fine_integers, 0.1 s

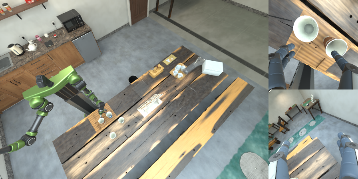R 578 -657 825, 84 -20 -51, -42 -83 -37, 126, tips 0 -75 146, 12 74 147, -12 74 147. L 386 210 203, 0 0 -100, 50 -87 0, 100, tips 0 59 146, 12 -58 147, -12 -58 146. Base. Camera 1091 375 1850, -39 24 -89, 62 78 -6
57845,-65702,82457,-24935,8779,-14938,12610,0,-7489,14557,1152,7367,14672,-1151,7365,14673,38604,20993,20343,-30340,-8095,-31,10011,0,5916,14566,1151,-5803,14675,-1152,-5807,14648,0,0,0

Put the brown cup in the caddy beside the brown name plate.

57831,-65695,82457,-24937,8781,-14931,12610,0,-7483,14560,1151,7360,14675,-1152,7360,14675,38595,21016,20339,-30339,-8094,-33,9999,0,5900,14522,1152,-5715,14620,-1151,-5729,14618,142,-755,1
